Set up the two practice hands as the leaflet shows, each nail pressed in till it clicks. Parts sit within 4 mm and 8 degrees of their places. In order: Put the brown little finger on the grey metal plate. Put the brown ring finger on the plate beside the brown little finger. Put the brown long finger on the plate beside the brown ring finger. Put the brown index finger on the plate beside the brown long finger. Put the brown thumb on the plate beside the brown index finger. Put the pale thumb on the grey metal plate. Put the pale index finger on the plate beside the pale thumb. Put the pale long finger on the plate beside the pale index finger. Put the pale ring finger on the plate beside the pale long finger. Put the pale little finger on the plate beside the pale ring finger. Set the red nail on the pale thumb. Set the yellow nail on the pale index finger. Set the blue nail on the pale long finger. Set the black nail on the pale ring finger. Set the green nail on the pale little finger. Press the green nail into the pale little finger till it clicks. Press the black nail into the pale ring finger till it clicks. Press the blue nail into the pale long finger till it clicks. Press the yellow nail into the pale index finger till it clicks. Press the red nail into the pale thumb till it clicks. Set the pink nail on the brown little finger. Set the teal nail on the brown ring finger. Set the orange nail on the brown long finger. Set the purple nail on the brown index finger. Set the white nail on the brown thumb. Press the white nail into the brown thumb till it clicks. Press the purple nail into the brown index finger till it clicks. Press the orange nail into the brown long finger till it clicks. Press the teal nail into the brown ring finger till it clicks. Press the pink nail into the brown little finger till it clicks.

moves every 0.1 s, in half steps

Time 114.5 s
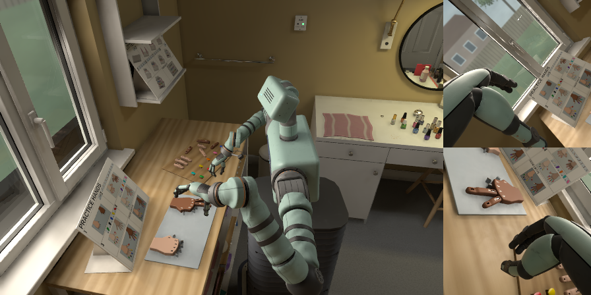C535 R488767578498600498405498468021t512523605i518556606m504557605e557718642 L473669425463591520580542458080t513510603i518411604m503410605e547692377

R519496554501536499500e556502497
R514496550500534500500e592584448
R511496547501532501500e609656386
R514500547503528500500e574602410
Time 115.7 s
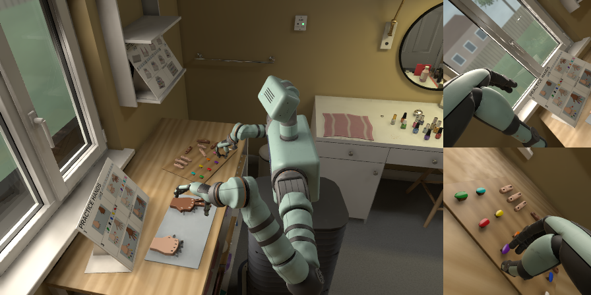C535 R494766613499600500410499544021t512523605i518556606m504557605e585735627 L474668425463591520580542458080t513510603i518411604m503410605e548692377

R495500560501538499500
R491500559500538500500
R488500559503536500500
R488500559503536500500
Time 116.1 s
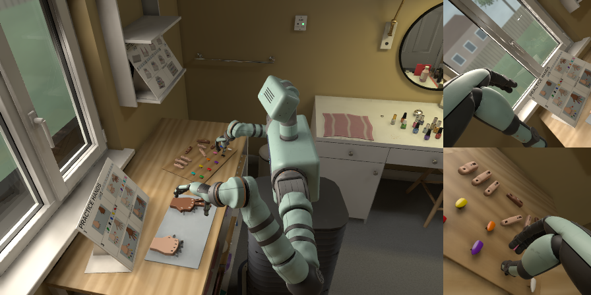C535 R491766627499600500427499568021t512523605i518556606m504557605e582738625 L473668425463591519580542458080t513510603i518411604m503410605e548692377

R487500558500538500500
R482500556500538500500e458530484
R481500555501536499500e451530483
R478502552501536499500
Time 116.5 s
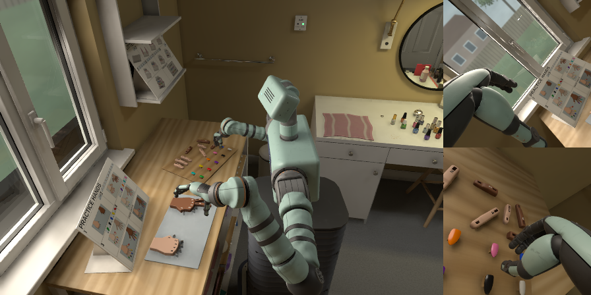C535 R488767639500600500449500586021t512523605i518556606m504557605e573743623 L473668425463591519580542458080t513510603i518411604m503410605e548692377

R475502553500536500500
R474502554500536500500
R472502553503536500500
R470502549503536500500
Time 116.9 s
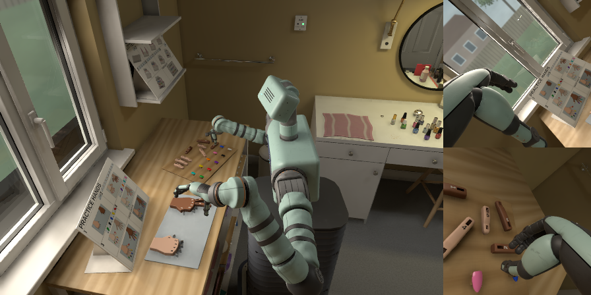C535 R481768652500600500476500597021t512523605i518556606m504557605e560746621 L473669426463591519580542458080t513510603i518411604m503410605e548692377

R469502547500538500500
R466502547500538500500
R465502546501536501500e432488501
R463504545501536501500
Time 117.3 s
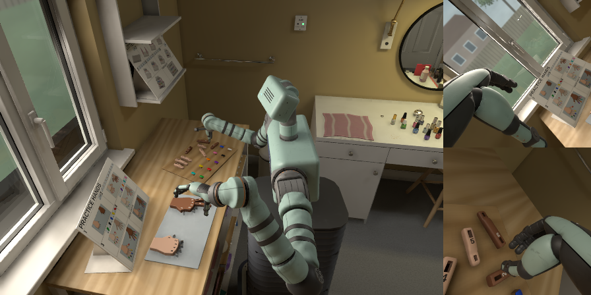C535 R474769662500600500505500600021t512523605i518556606m504557605e545746620 L473668425463591519580542458080t513510603i518411604m503410605e548692377

R464504543500534500500
R467502537500530500500
R471500530501526501500
R479498521501520501500
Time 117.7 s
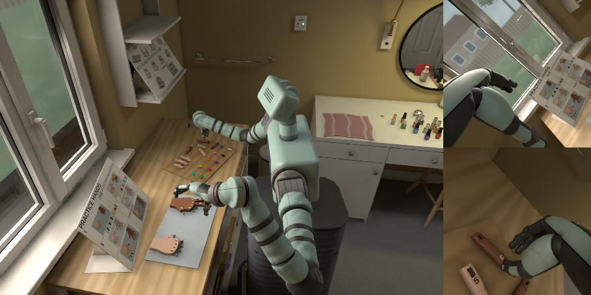C535 R467771670500600499527501596021t512523605i518556606m504557605e530741620 L473668426463591519580542458080t513510603i518411604m503410605e548692377

R487498515501512501500
R493498507501506501500
hold
hold
hold
